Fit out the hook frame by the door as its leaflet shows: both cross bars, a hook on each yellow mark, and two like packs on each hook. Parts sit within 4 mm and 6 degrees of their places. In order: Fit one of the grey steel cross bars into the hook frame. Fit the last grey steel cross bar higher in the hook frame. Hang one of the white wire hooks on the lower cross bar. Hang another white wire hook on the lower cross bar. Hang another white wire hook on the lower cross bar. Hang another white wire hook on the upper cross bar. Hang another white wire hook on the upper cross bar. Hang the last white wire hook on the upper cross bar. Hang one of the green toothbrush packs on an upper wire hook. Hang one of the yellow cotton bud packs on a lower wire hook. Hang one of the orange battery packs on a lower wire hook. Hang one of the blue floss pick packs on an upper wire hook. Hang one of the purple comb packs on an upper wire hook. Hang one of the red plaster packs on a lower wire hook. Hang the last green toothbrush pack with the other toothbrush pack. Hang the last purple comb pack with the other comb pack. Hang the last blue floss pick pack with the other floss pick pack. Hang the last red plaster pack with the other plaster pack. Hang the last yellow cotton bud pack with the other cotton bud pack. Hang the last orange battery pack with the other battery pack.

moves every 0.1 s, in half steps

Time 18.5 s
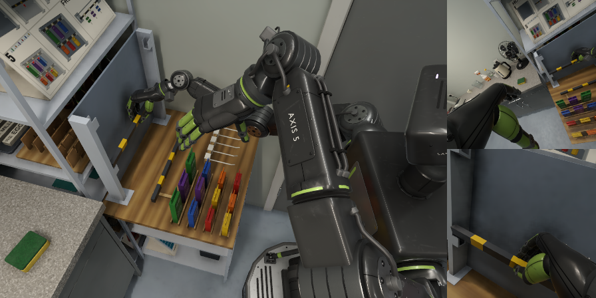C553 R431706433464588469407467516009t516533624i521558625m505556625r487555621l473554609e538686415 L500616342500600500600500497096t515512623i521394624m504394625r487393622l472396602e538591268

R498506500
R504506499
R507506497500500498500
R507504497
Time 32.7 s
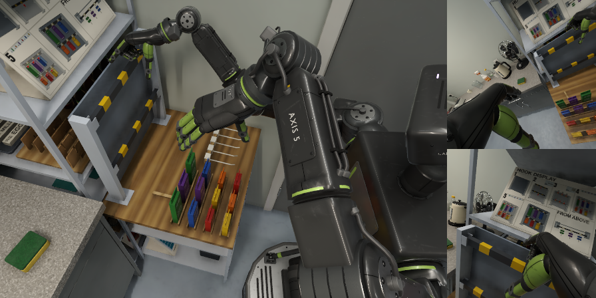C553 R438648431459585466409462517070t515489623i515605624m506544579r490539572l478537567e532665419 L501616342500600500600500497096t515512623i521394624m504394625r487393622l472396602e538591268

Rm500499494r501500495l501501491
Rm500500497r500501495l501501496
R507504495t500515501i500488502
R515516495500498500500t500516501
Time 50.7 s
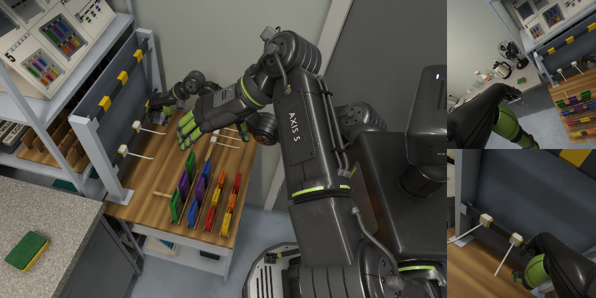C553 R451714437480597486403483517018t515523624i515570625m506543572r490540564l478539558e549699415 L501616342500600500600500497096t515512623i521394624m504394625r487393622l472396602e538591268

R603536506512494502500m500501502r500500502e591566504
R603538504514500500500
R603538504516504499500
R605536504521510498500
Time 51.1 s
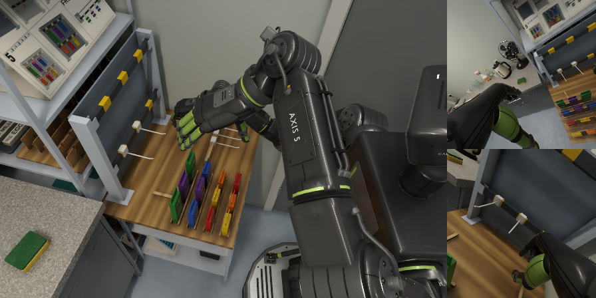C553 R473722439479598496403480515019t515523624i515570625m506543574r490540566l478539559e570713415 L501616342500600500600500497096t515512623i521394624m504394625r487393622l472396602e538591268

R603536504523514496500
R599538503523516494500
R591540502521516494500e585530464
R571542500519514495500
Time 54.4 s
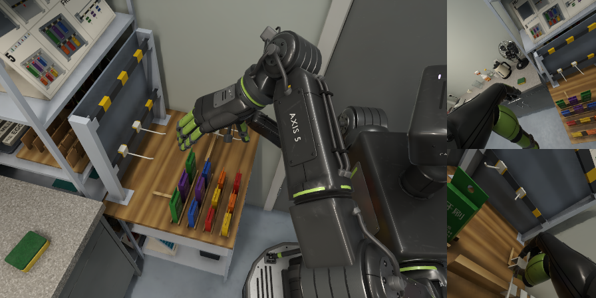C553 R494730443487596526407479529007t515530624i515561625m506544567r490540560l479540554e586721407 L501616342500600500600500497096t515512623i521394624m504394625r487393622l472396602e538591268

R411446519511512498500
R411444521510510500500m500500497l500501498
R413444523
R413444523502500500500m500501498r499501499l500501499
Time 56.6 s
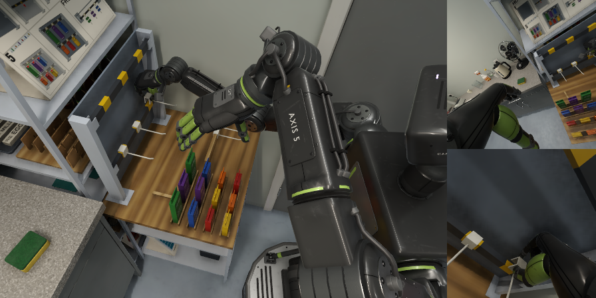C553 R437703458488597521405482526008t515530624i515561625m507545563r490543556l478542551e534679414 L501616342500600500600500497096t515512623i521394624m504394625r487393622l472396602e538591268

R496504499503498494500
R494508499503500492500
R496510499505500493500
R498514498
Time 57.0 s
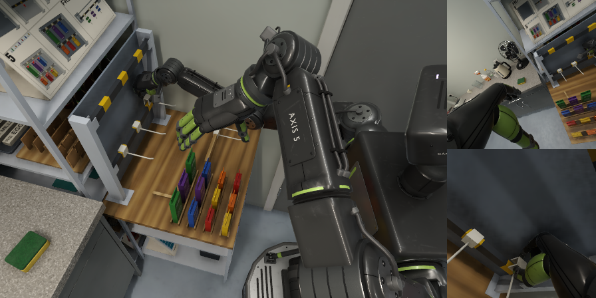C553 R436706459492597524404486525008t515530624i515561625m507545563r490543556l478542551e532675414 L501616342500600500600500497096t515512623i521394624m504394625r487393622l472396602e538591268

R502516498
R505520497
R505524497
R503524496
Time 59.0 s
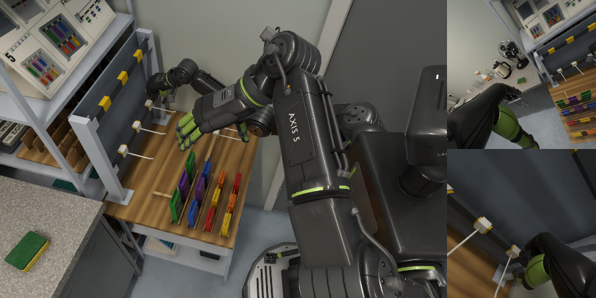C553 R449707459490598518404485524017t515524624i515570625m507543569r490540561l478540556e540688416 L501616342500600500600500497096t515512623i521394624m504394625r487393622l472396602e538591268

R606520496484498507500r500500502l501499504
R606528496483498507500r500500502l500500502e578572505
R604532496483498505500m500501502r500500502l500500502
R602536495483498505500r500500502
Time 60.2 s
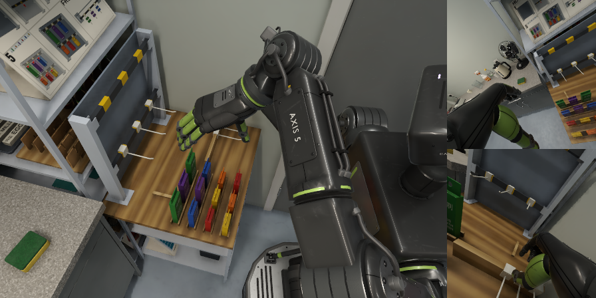C553 R503735455476596488405479525018t515524624i515570625m507543574r490540566l478539560e589720409 L501616342500600500600500497096t515512623i521394624m504394625r487393622l472396602e538591268

R509524497
R502512498
hold
hold
hold
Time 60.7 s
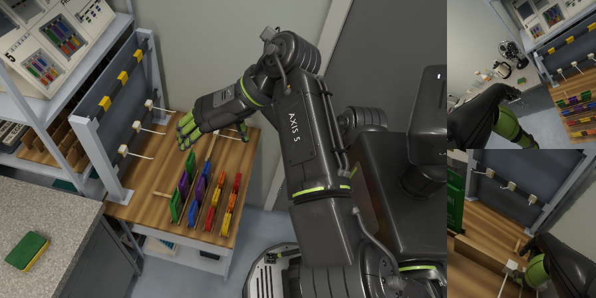C553 R504739455476596488405480525018t515524624i515570625m507543574r490540566l478539560e590721408 L501616342500600500600500497096t515512623i521394624m504394625r487393622l472396602e538591268

hold
hold
R500496498
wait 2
R502496498
hold
R502498498
R502504498500502500500
R502512498
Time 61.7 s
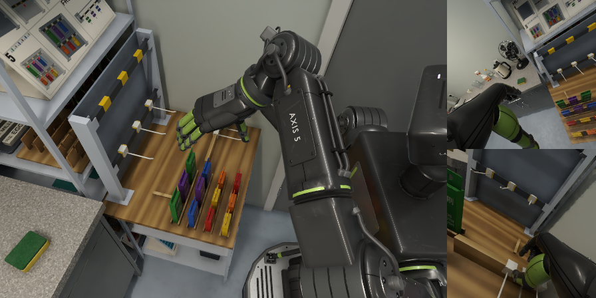C553 R504739455476596488406480526018t515524624i515570625m507543574r490540566l478539560e590721408 L501616342500600500600500497096t515512623i521394624m504394625r487393622l472396602e538591268

R500522498
R500528498
R502524498
R502514498500500500500t500504500i499495500
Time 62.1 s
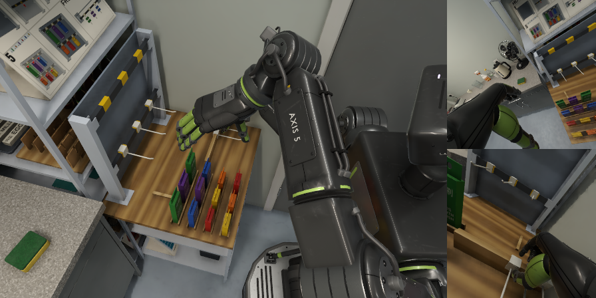C553 R504745455476596488406480526018t515524624i515570625m507543574r490540566l478539560e591722406 L501616342500600500600500497096t515512623i521394624m504394625r487393622l472396602e538591268

R502506498
Rt500504500i500495500
R500496498502500500500t500504500i501494500
Ri501495500
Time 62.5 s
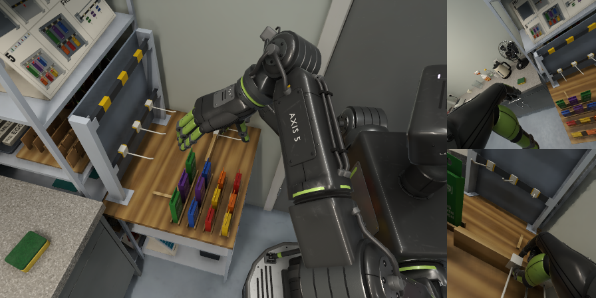C553 R504746455476596488406480526011t515528624i515565626m507543574r490540566l478539560e591722406 L501616342500600500600500497096t515512623i521394624m504394625r487393622l472396602e538591268

Rt500503500i500494500
R502498498t500504500i500500499
Ri501494498
R502496498t501508498i502490497m500500498r500500498l501500498
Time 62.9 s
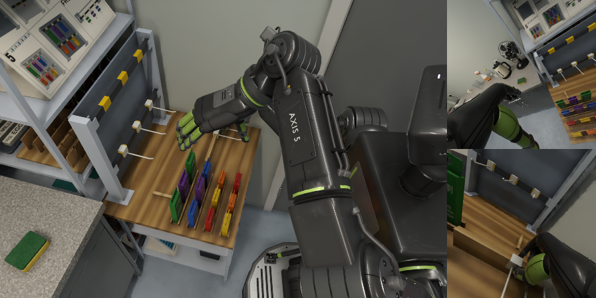C553 R504746455476596488406480526008t515530625i515563625m507543574r490540566l478539560e591722406 L501616342500600500600500497096t515512623i521394624m504394625r487393622l472396602e538591268

R502486498t501511496i502485496m500500497r500500497
R502474498m500500497l501500497
R500456498t501512496i502485495m500500497r500500497l501500497
R497440495i502486496m500500497r500500497
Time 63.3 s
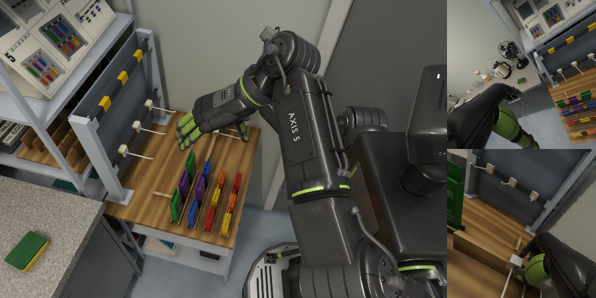C553 R504742455476596488406480526007t515530624i515561625m507544571r490540563l479539557e590721407 L500616342500600500600500497096t515512623i521394624m504394625r487393622l472396602e538591268

R486426487i502487496m500500497l500500498e473492514
R473422479m500500497r500500497l500500498
R457422468
R444422462500500498500m500500497r500501497l500501498
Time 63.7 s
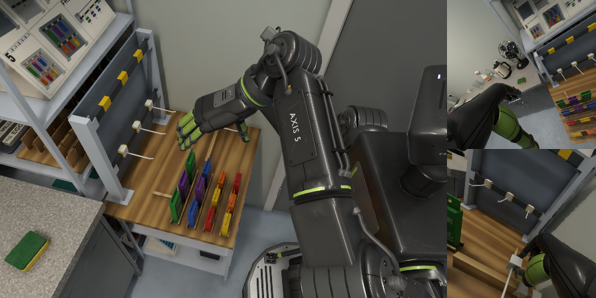C553 R498726451476596488406480526007t515530624i515561625m507544567r490540559l479539554e584719410 L501616342500600500600500497096t515512623i521394624m504394625r487393622l472396602e538591268

R438420457
R438418457m500500497l500501498
R439420455m500501498r499501498
R439422455
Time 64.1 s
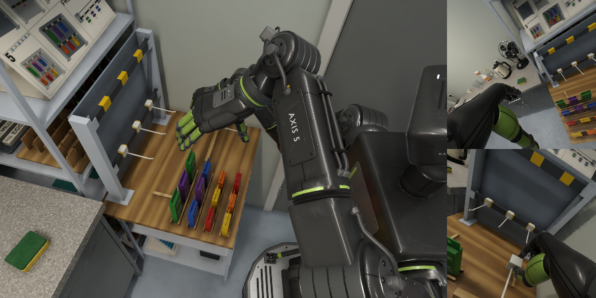C553 R484710442477597488405481526007t515530624i515561625m507544564r490541557l479540552e570713413 L500616342500600500600500497096t515512623i521394624m504394625r487393622l472396602e538591268

R438420457
R438420457m499501499r500502499l500501499e421454498
R438420457e422450493
R439422455
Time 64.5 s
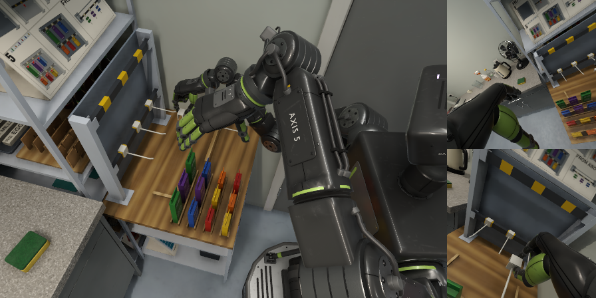C553 R470693434477597488405481526008t515530624i515561625m506545563r490543556l478541551e554704413 L501616342500600500600500497096t515512623i521394624m504394625r487393622l472396602e538591268

R440420457500500500500
R440420457
R440420457
R439422455
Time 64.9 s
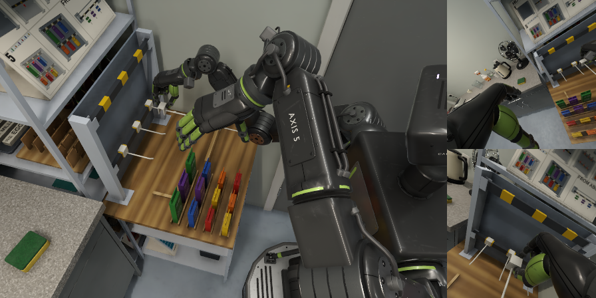C553 R457677425478597488405482526008t515530624i515561625m506546563r490543556l478541551e539691411 L501616342500600500600500497096t515512623i521394624m504394625r487393622l472396602e538591268

R439420455
R440420457
R441420455500500500500
R440422457
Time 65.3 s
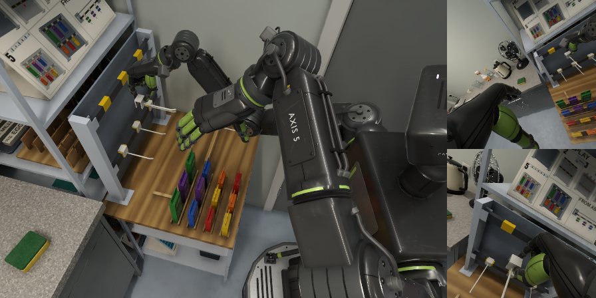C553 R443661416479597488405482526008t515530624i515561625m506546563r490543556l478541551e527673406 L501616342500600500600500497096t515512623i521394624m504394625r487393622l472396602e538591268

R438422457
R440426459
R445444468
R453468480
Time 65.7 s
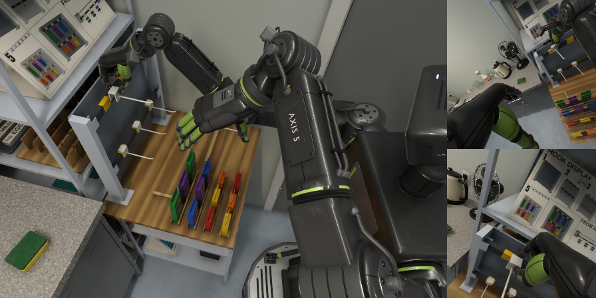C553 R430646408479597487405483526008t515530624i515561625m506546563r490543556l478541551e521652399 L501616342500600500600500497096t515512623i521394624m504394625r487393622l472396602e538591268

R467488490
R480500497
R492504501
hold
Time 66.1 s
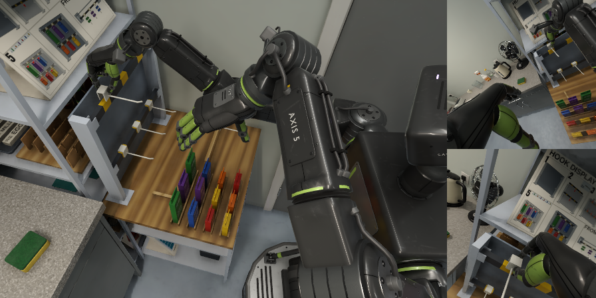C553 R424645407479597487405482526008t515530624i515561625m506546563r490543556l478541551e520645397 L501616342500600500600500497096t515512623i521394624m504394625r487393622l472396602e538591268

hold
hold
hold
hold
hold
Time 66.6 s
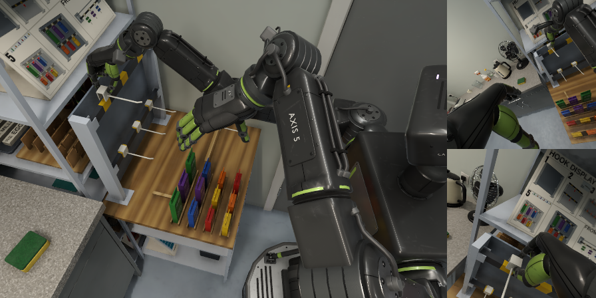C553 R424646407478597488405482526008t515530624i515561625m506546563r490543556l478541551e520645397 L501616342500600500600500497096t515512623i521394624m504394625r487393622l472396602e538591268

R505498497
hold
hold
hold
R500500498496500499500
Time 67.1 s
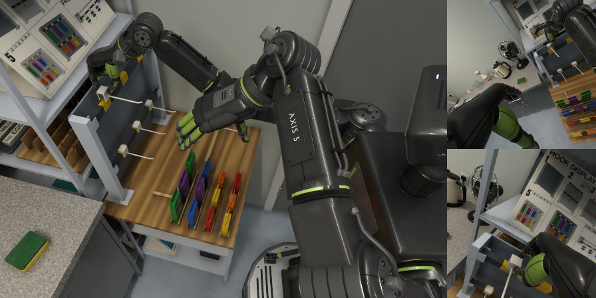C553 R424646407478597487405482526008t515530624i515561625m506546563r490543556l478541551e520646397 L501616342500600500600500497096t515512623i521394624m504394625r487393622l472396602e538591268

R496504499494500499500
R496508499492500499500
R496512499492500499500
R498514498
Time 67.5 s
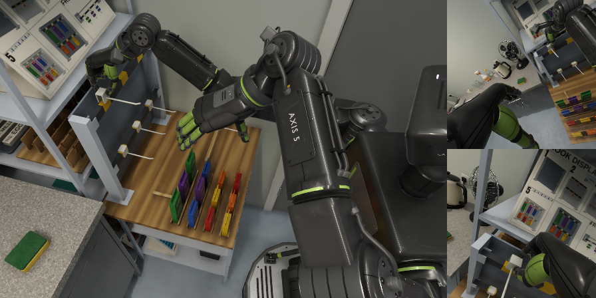C553 R422648407480596482405485527008t515530624i515561625m506546563r490543556l478541551e520644398 L501616342500600500600500497096t515512623i521394624m504394625r487393622l472396602e538591268

R502516498
R505524497
R505528497
R503524496
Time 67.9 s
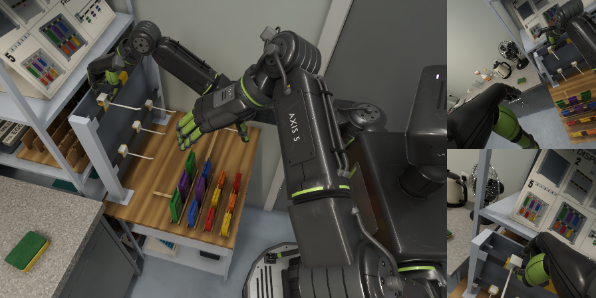C553 R422652407479596482405485527008t515530624i515561625m506546563r490543556l478541551e520649398 L501616342500600500600500497096t515512623i521394624m504394625r487393622l472396602e538591268

R502516498
R505508497
hold
hold
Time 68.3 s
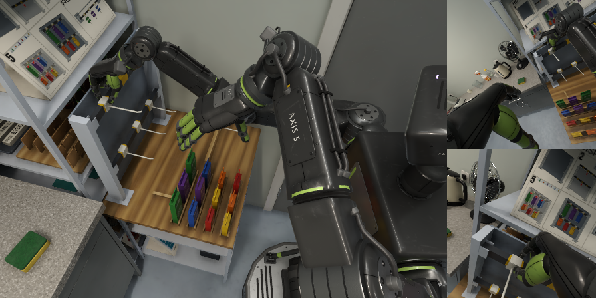C553 R422656407479596482405485527008t515530624i515561625m506546563r490543556l478541551e520651398 L501616342500600500600500497096t515512623i521394624m504394625r487393622l472396602e538591268

hold
R504498499498500500500t501507498i501494498
Rt500499500i500499500
R505496497t500498500i500502500
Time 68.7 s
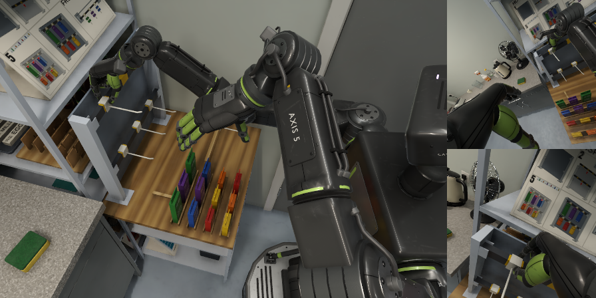C553 R422656407480596481405485527010t515529624i515562626m506546563r490543556l478541551e520651398 L501616342500600500600500497096t515512623i521394624m504394625r487393622l472396602e538591268

R505494497502500500500t500496500i500504500
R507488497t500494500i500508499m500500502r500499502l500499501
R509480497t500498500i499503500m500501503l501498502
R514470502t500498500i499505500m500498506r500498506l501498505
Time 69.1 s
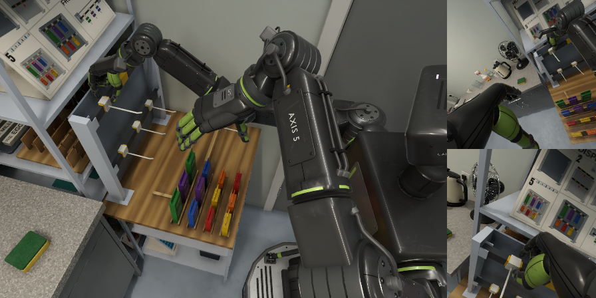C553 R423653407480596482405485527017t515525624i515568625m506546565r490542558l478540552e520650398 L501616342500600500600500497096t515512623i521394624m504394625r487393622l472396602e538591268

R525468510502498498500t500499500m500499504r500499504
R547482522504496499500i500502500m500498507
R566504532504496499500r500500502l500500502
R576530540504494499500m500500505
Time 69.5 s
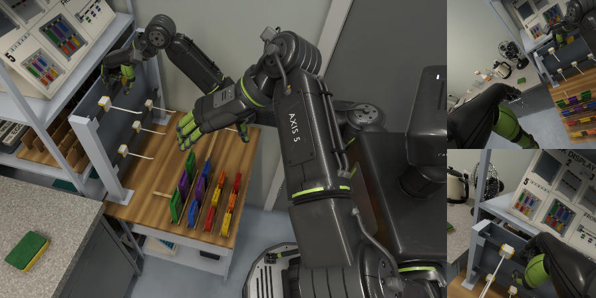C553 R434652413480597484404485524018t515524624i515571626m506543572r490541562l479539556e522656402 L501616342500600500600500497096t515512623i521394624m504394625r487393622l472396602e538591268

R578548542507494497500m500500502r500500502l500500502
R576560544509496497500m500500502r500500502
R572564543511498498500r500500502l500500502
R572568543511498498500r500500502
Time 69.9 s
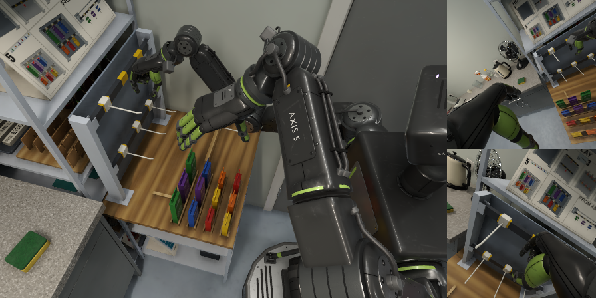C553 R447663422481598490404484521018t515523624i515571626m506543574r490541564l478539558e530675410 L501616343500600500600500497096t515512623i521394624m504394625r487393622l472396602e538591268

R572570543509498497500
R570568543509498497500r500499501
R570568543511498498500r500499501
R571568545511498498500
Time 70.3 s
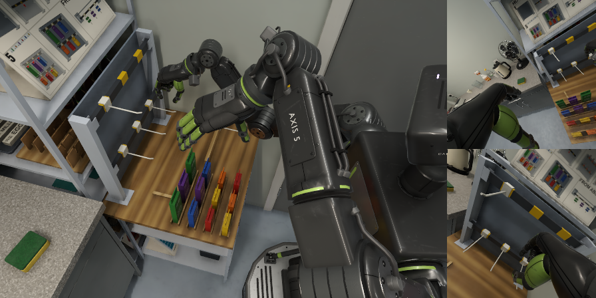C553 R464681433482598498403483519018t515523624i515571626m506543574r490540566l478539559e543691416 L501616342500600500600500497096t515512623i521394624m504394625r487393622l472396602e538591268

R569568545511498498500
R568568542511498498500e569554514
R568568540511498498500e570550508
R568570540513502498500e574548505
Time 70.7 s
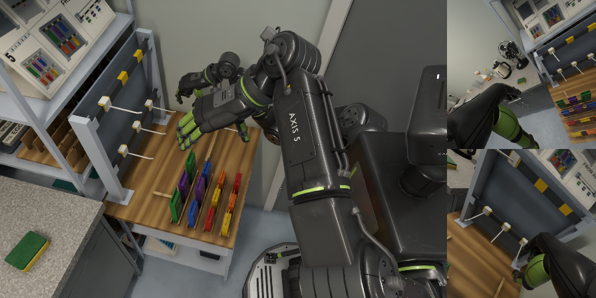C553 R479696443483598505403483516018t515523624i515571626m506543574r490540566l478539559e558703419 L501616342500600500600500497096t515512623i521394624m504394625r487393622l472396602e538591268

R564572540515504496500e577546499
R561576537517506497500
R561578535519510497500
R561578533519512497500
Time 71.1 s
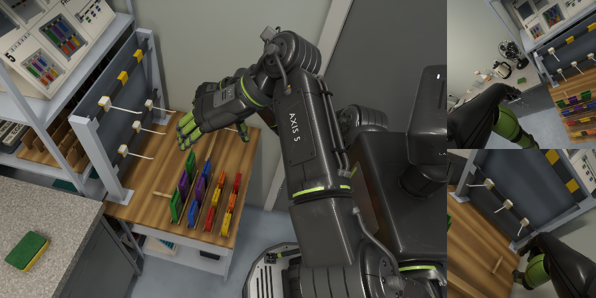C553 R492713452486597518404482520018t515523624i515571626m506543574r490540566l478539559e576713418 L501616342500600500600500497096t515512623i521394624m504394625r487393622l472396602e538591268

R559580533519510497500
R557580534518510499500
R553578532516510499500
R543570524513508498500
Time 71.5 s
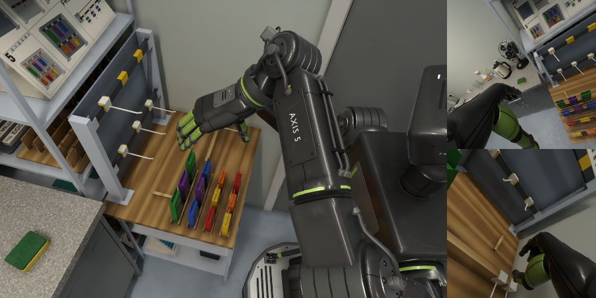C553 R503730460489594531405481525018t515523624i515571626m506543574r490540566l478539559e592719412 L501616342500600500600500497096t515512623i521394624m504394625r487393622l472396602e538591268

R530562513511504498500
R515544505506502499500
R506526501
R502510498
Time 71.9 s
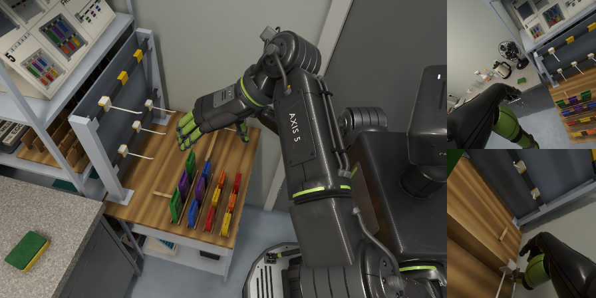C553 R506739462490593534405481526018t515523624i515571626m506543574r490540566l478539559e598721408 L501616342500600500600500497096t515512623i521394624m504394625r487393622l472396602e538591268

R502502498
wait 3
R500496498
hold
R500496498
hold
hold
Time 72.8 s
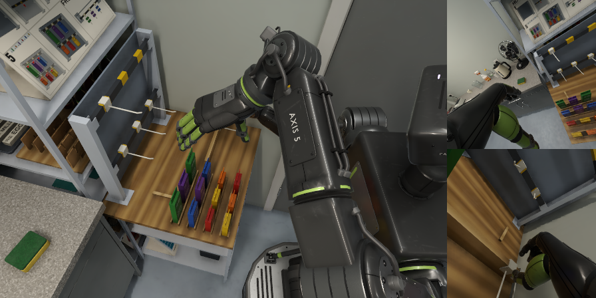C553 R506739462490593534405481526018t515523624i515571626m506543574r490540566l478539559e598721408 L501616342500600500600500497096t515512623i521394624m504394625r487393622l472396602e538591268

R500504498
R500512498
R500522498500502502500
R500526498
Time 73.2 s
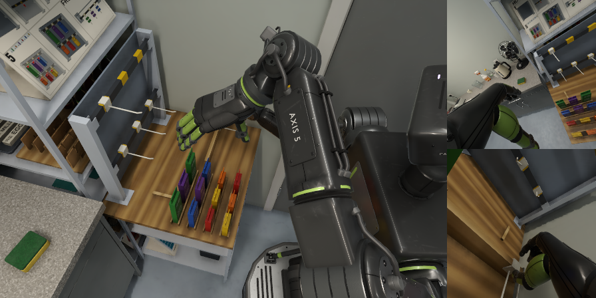C553 R506743462490593534406480526018t515523624i515571626m506543574r490540566l478539559e598722407 L501616342500600500600500497096t515512623i521394624m504394625r487393622l472396602e538591268

R500524498
R502514498t500504501i500494500
R502506498
Rt500504500i500494500
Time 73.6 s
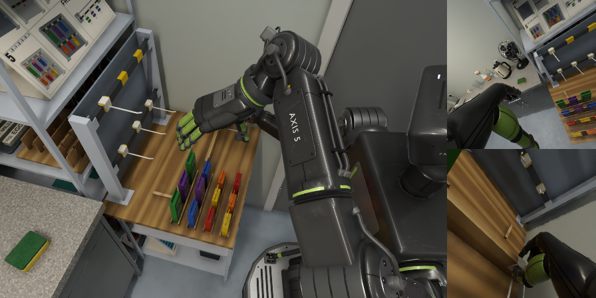C553 R505746462490593534406480526014t515526625i515567626m506543574r490540566l478539559e598722406 L501616342500600500600500497096t515512623i521394624m504394625r487393622l472396602e538591268

R500498498502500500500t500506500i500494500
Rt500506500i500494500
Rt500505500i501493500
R502496498t501503499i501495499
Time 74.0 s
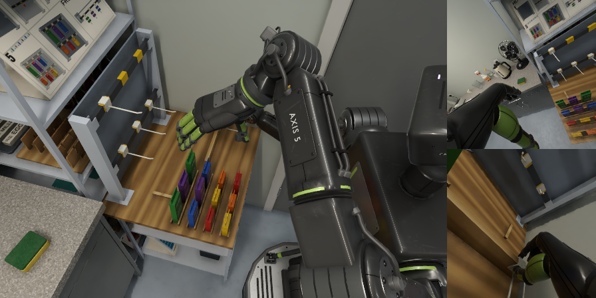C553 R505746462490593535406480526008t515529625i515562626m506543574r490540566l478539559e598722406 L501616342500600500600500497096t515512623i521394624m504394625r487393622l472396602e538591268

Rt501508497i502491497m500500498r500500498l501500499
R502496498t501513496i502487495m500500497r500500497l501501497
R502486498t501514496i502486495e494500497
R502472498t501514496i502486495m500500497r500500497
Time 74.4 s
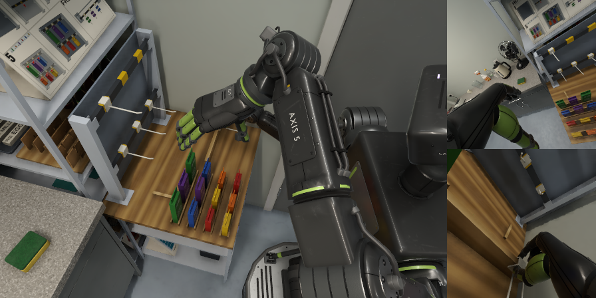C553 R505745462490593535406480526007t515530624i516561626m506543572r490540563l479540557e598722405 L501616343500600500600500497096t515512623i521394624m504394625r487393622l472396602e538591268

R501454496m500500497r500500497l500500498
R497436495m500500497l500500498
R483424491502502500500m500500497r500500497l500501498
R468420484504504501500
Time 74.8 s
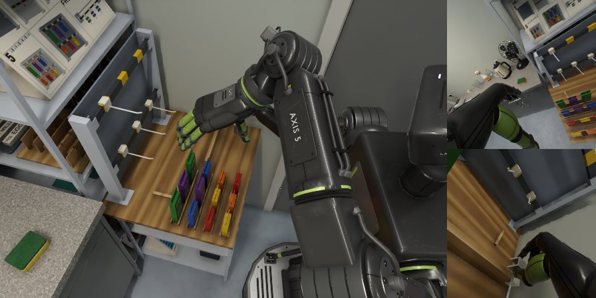C553 R504733461490593536406479527007t515530625i516561625m506544568r490540560l479540554e595721408 L501616342500600500600500497096t515512623i521394624m504394625r487393622l472396602e538591268

R453418476506506501500i502487496m500500497r500501497l500501498
R442414470508508501500
R437414467508508501500m500500497r500501498l500501498
R437412467508506501500
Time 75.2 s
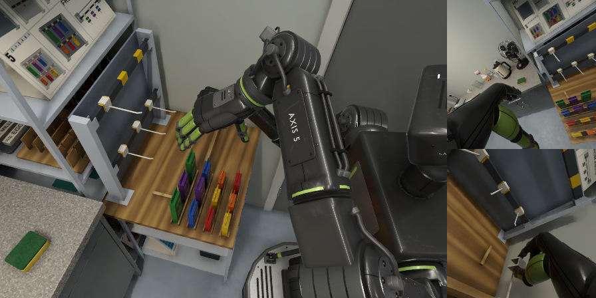C553 R490714455491591541408477531007t515530625i516561626m507544565r490541557l478542552e579718410 L500616342500600500600500497096t515512623i521394624m504394625r487393622l472396602e538591268

R437414467506504501500
R436414469504504501500m500501498r499501499l500500499
R436414469504504501500
R437414467
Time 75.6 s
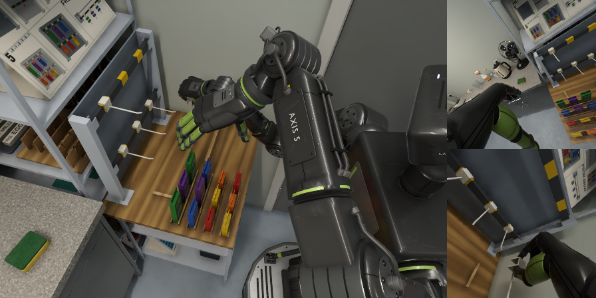C553 R476696449492589544409476533008t515530625i516561626m507545563r490542556l478542551e560710410 L501616342500600500600500497096t515512623i521394624m504394625r487393622l472396602e538591268

R437414467
R438414469
R438412469
R438412469498498500500
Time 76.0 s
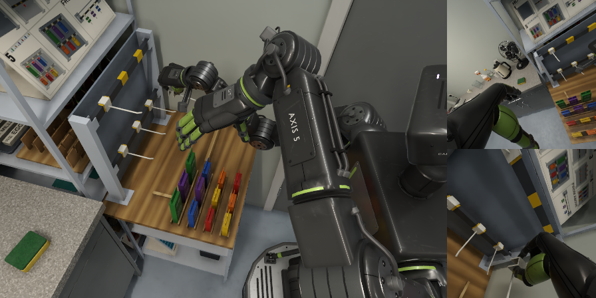C553 R462678442493589544409476533008t515530625i516561626m507545563r490542556l478542551e542696409 L501616342500600500600500497096t515512623i521394624m504394625r487393622l472396602e538591268

R439414467496496499500
R438414469496494499500
R436412469494494501500
R438414469494492501500
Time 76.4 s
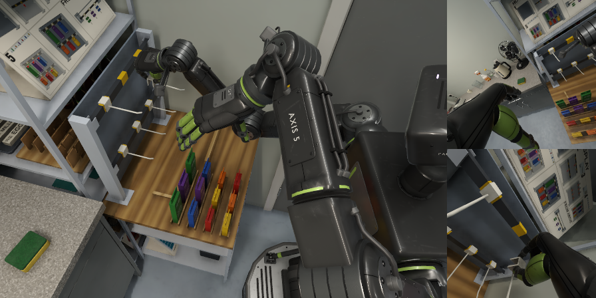C553 R450663437492591540407479531008t515530625i516561626m507545563r490542556l478542551e528677404 L501616342500600500600500497096t515512623i521394624m504394625r487393622l472396602e538591268

R438414469494492499500
R440420471492492499500
R445438478494494501500
R450462485496494501500
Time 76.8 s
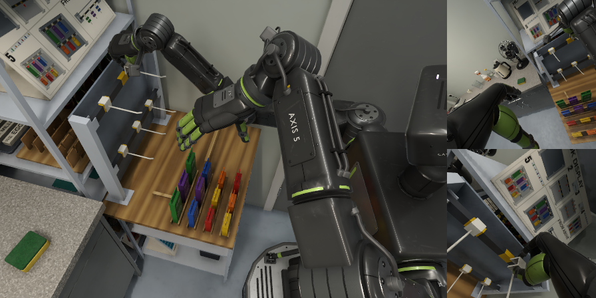C553 R435646431492593535405482527008t515530625i516561626m507545563r490542556l478542551e521653399 L501616342500600500600500497096t515512623i521394624m504394625r487393622l472396602e538591268

R465486494
R478500498498498502500
hold
hold
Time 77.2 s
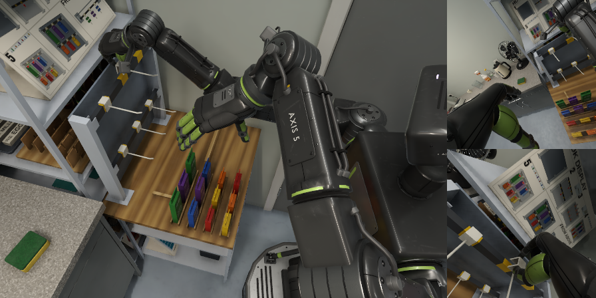C553 R430646431491594534405482526008t515530625i516561626m507545563r490542556l478542551e520645398 L501616342500600500600500497096t515512623i521394624m504394625r487393622l472396602e538591268

R502498498
hold
hold
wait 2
R505498497
